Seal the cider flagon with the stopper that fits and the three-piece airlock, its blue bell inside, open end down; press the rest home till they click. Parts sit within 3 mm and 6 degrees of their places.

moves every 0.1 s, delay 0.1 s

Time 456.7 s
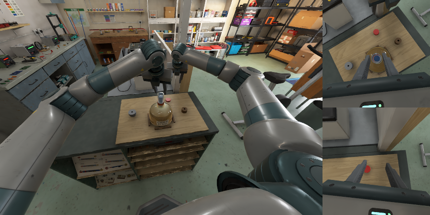C543 R522608435502591542600500495066e588559357 L495590380510590542597500476042e416559317

R476551489 L478476474e473485494
R474558488e488522501 L465480461e457485489
R474559488e483531501 L457485452501498500500e446479484
R480552490e485528500 L453490446500497500500e441479480
R486542492 L451494443500496500500e442482477
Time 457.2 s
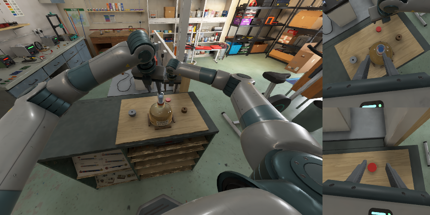C543 R513627431503591542600500495066e584567357 L486583369510589544597500477042e406554315

R493527495 L451496442499496500500e442476473
L451497442499496500500e444481471
L452497444498496500500e447485470
L454498446498497500500
L461498454498497500500
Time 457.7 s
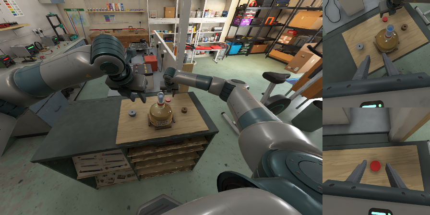C543 R511637430502591542600500495066e582574357 L468582349508589544598500482042e384546305

R499499499 L469499464e468492477
L480499477e479492484
Le488492490
L496499493
hold
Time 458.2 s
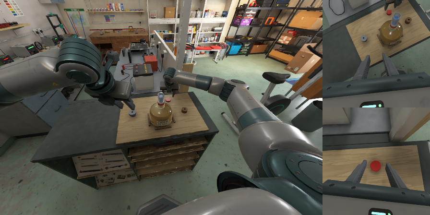C543 R511637430502591542600500495066e582574357 L458582339507590544599500484042e373543298

hold
hold
R500509499
R500520499
R500529499
R499529499
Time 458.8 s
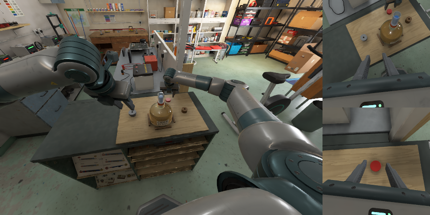C543 R511639431502591542600500495066e582575357 L458581338507590543599500484042e373542297

R499521499
R499512499
hold
hold
R500500498
